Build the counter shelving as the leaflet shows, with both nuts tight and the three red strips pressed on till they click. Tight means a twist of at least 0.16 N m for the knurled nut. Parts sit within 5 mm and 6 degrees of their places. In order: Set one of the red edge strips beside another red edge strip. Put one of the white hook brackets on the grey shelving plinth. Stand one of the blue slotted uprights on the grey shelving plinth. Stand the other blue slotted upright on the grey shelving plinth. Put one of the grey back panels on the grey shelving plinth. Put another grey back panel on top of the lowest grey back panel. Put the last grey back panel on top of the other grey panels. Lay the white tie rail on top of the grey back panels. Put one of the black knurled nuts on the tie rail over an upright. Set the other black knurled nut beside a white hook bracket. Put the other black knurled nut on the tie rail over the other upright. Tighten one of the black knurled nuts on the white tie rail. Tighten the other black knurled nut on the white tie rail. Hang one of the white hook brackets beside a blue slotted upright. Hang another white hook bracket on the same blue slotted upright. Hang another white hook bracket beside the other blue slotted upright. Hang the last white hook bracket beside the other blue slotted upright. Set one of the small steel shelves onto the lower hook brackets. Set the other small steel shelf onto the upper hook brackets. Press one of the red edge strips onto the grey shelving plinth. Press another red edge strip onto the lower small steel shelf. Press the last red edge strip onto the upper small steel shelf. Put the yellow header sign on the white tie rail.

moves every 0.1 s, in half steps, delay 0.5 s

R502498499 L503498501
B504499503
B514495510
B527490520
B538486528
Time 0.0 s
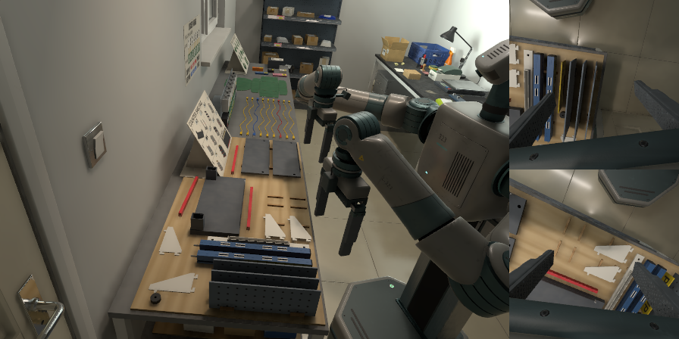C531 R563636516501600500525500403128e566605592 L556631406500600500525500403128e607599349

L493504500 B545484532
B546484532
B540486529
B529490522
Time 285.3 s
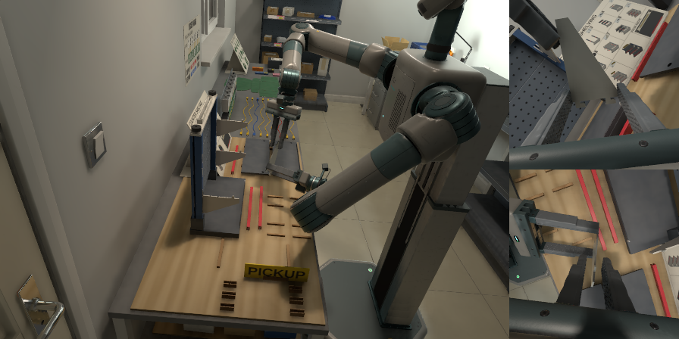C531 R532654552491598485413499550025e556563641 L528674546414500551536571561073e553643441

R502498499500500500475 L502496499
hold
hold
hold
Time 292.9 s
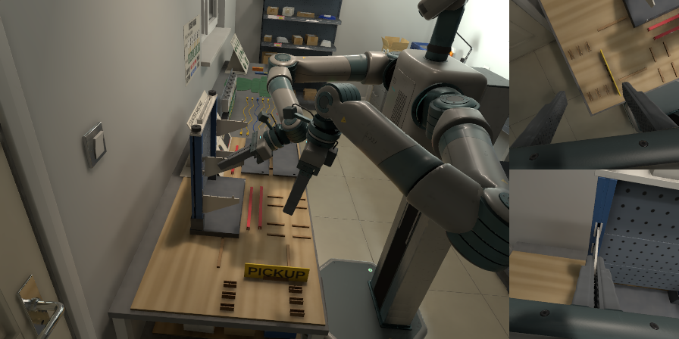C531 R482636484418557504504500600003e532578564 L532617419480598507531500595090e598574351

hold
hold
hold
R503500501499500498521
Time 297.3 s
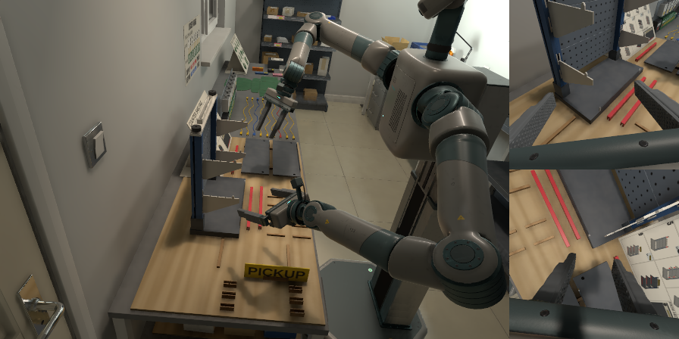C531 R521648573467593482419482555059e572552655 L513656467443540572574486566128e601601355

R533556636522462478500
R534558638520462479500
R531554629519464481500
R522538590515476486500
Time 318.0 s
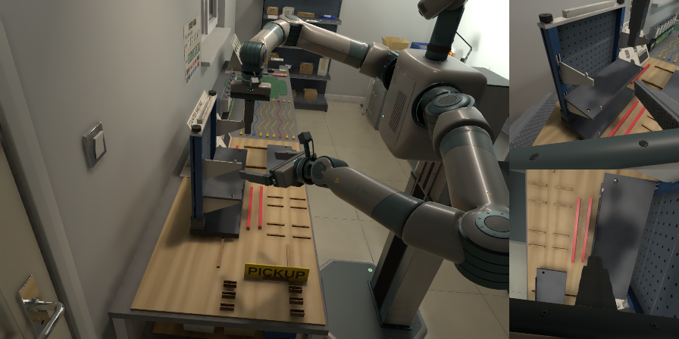C531 R503624522500600500400500504000e537549600 L513622467443539572574487566128e601583351

R576556611500500500509e539522607
R576556611
R577556608500500500509
R575556609
R575556609499500498510
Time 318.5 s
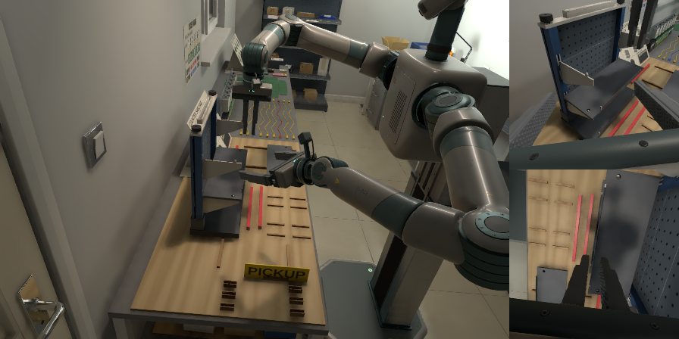C531 R505626526500600500400500504019e538551605 L513622467443539572574487566128e601583351

R576558611
R576558611501500497507e571530595
R578558609e576532592
R577556608e583532590
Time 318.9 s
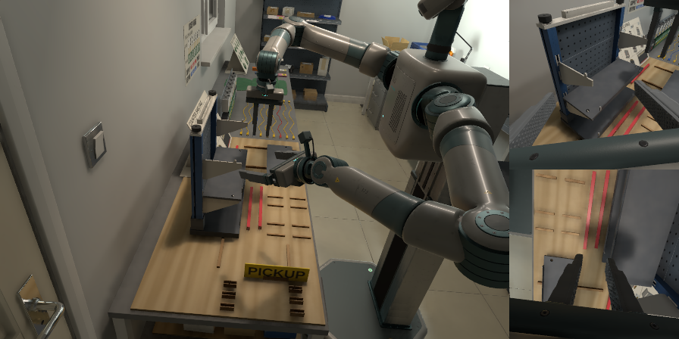C531 R516634542499600500400499504037e545554623 L513622467443539572574487566128e602583351

R575556609e593538591
R575556609e600538589
R575558609e607538585
R574556607500500500505e614536581
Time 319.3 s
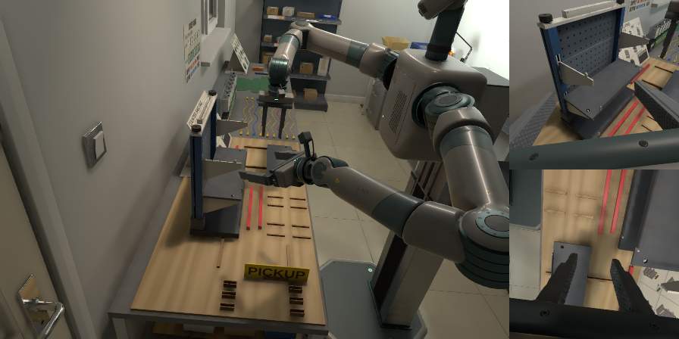C531 R529645562499600500400499504054e556560641 L513622467443539572574487566128e602583351

R574556607e617532574
R577556608e625526567
R577556608502500499497
R571554602
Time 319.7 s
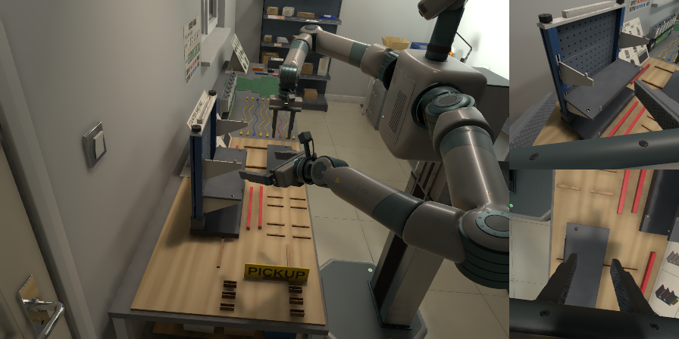C531 R541655579500600500400500504054e571566656 L513622467443539572574487566128e602583351

R552538574
R529520541
hold
hold
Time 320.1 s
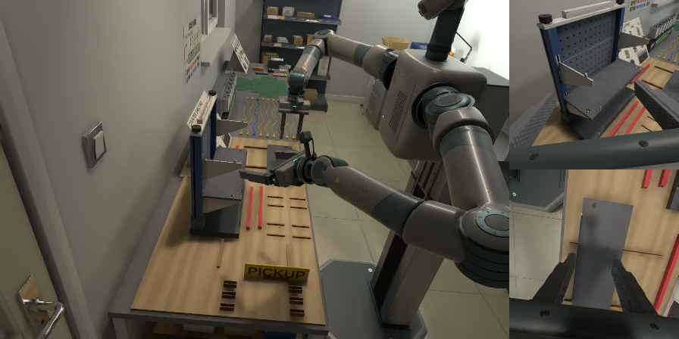C531 R552664597500600500400500504059e590571669 L513622467443539572574487566128e601583351

hold
hold
hold
hold
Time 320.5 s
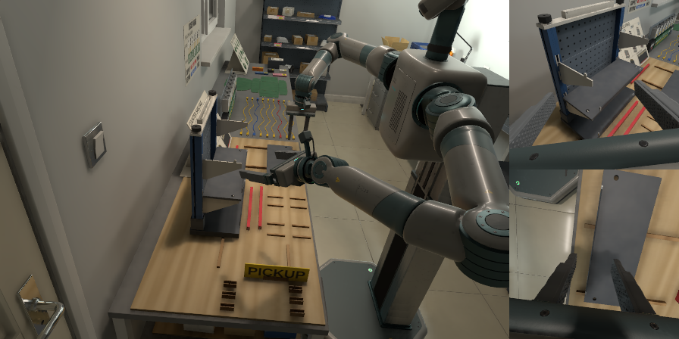C531 R562671610500600500400500504056e607574675 L513622467443539572574487566128e601583351

hold
hold
hold
hold
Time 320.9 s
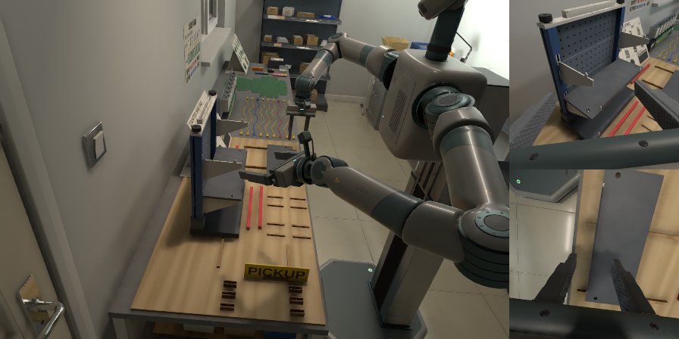C531 R562671611500600500400500504056e608574676 L513622467443539572574487566128e601583351

R502498499
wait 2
R503534498498500501488
R502568499498500501475
R503600498
R500608500500500500493e456538482
R502608499e459540483
R502604499e458538481
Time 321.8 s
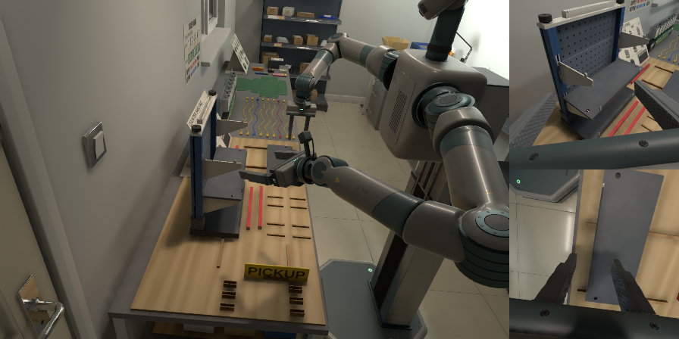C531 R562671611500600501400500504056e608574675 L513622467443539572574487566128e601583351

R503588498499500503500
R502570499
R502542499
hold
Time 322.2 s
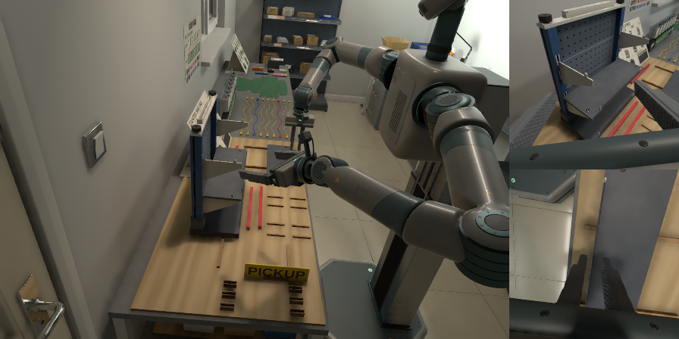C531 R562687610501600500400501504024e604579674 L513622467443539572574487566128e601583351

hold
R502500499500500500476
hold
hold
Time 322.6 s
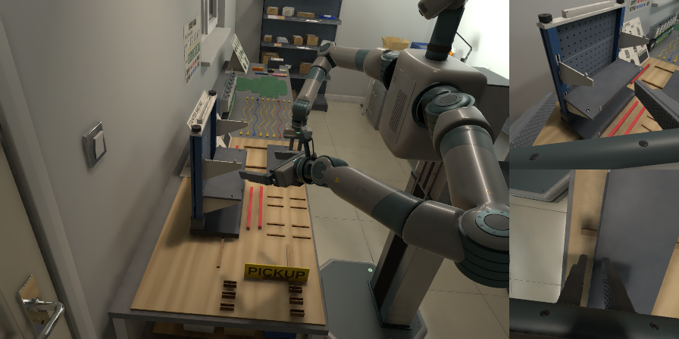C531 R562701610500600500400500504024e598585671 L513622467443539572574487566128e601583351

hold
R500494500
R500476500
R502454499
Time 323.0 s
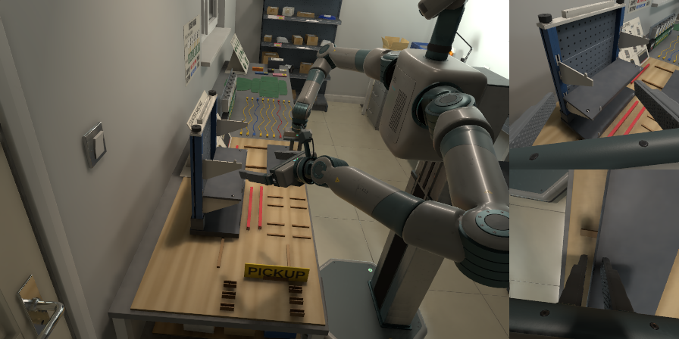C531 R562703610500600500400500504006e597587671 L513622467443539572574487566128e601583351

R500436500
R503430501
R501446502
hold
hold
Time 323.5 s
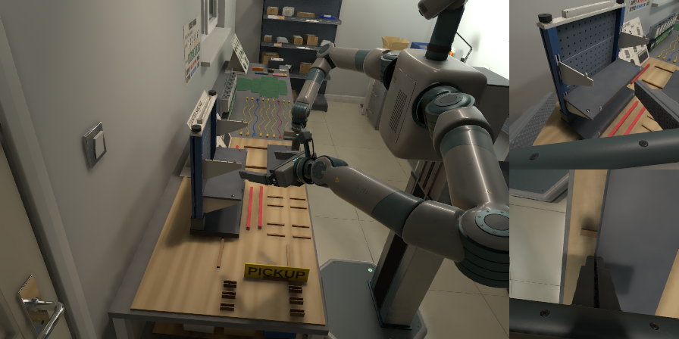C531 R562701610501600500400501504003e597586671 L513622467443539572574487566128e601583351

hold
hold
R502496499
R494476487
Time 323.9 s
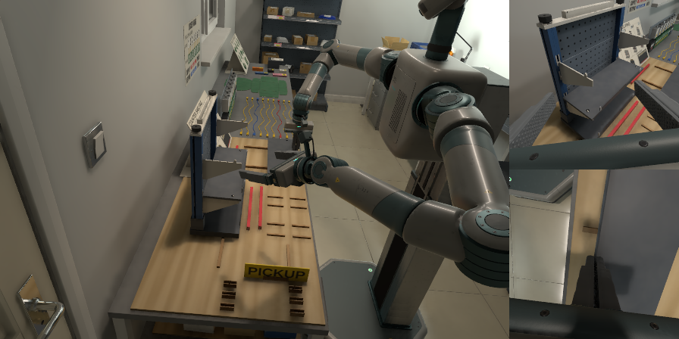C531 R562692610500600500400500504003e601582673 L513622467443539572574487566128e601583351

R483438464500500504500e473478490
R469402441
R462382429
R460376426
R460374426
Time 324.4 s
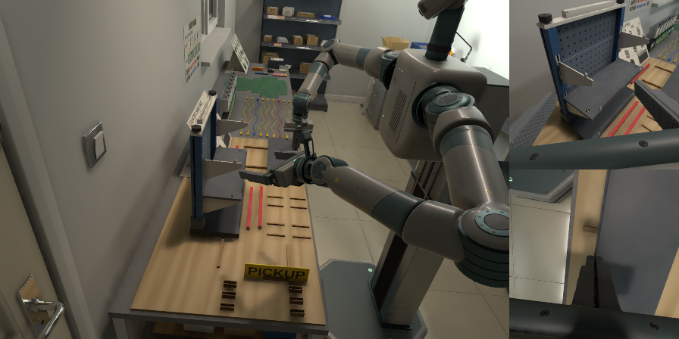C531 R562691611501600500400501504003e601582673 L513622467443539572574487566128e601583351

R462374425e428440462
R462374425
R462374425
R460374426
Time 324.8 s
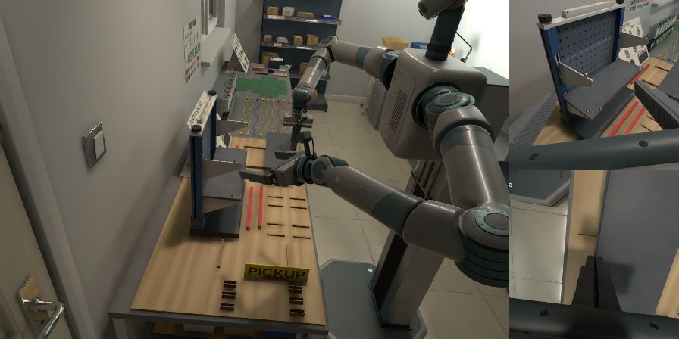C531 R558680603499600500400499505003e596578671 L513622467443539572574487566128e601583351

R460376426
R460376426e436424441
R459378424e436422433
R459380420501500502500e437418426
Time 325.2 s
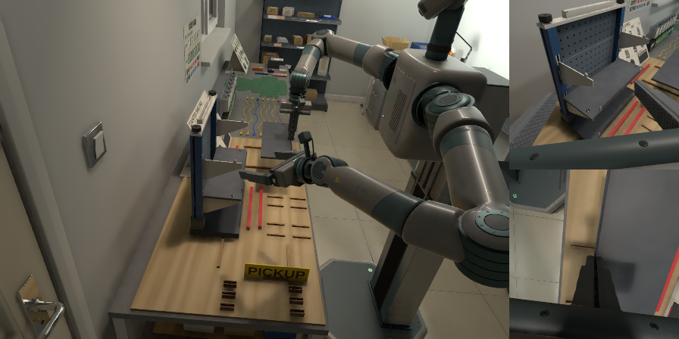C531 R551660591500600500400500505003e585569666 L513622467443539572574487566128e601583351

R452394410e431430418
R445418398e423444404
R438448386e416462392
R432476375e412478382
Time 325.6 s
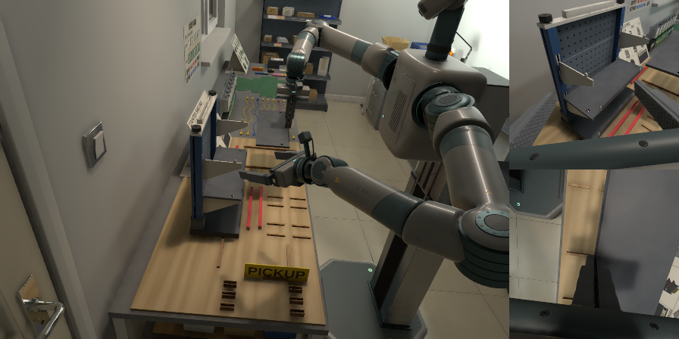C531 R544640579500600500400500504003e574558657 L513622467443539572574487566128e601583351

R430494372e416490376
R429502370e421500373
R428506373e430502372
R426506374e437508372
